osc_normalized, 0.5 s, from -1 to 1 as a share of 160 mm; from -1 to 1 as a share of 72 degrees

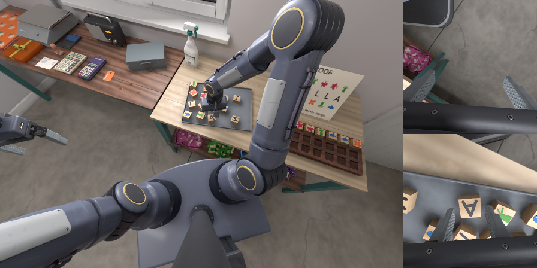R 402 -167 57, 0 0 -100, 13 99 0, 48. L 289 412 294, 0 0 -100, 0 100 0, 110. Base. Head -14 66. Camera 30 -14 709, 39 -10 -91, -25 -97 0

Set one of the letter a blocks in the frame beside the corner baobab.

[-0.004, 0.002, -0.164, 0.000, 0.002, 0.000, 0.44, 0.000, 0.000, 0.000, 0.000, 0.000, 0.000, -1.00, 0.000, 0.000, 0.000, 0.000, 0.000]
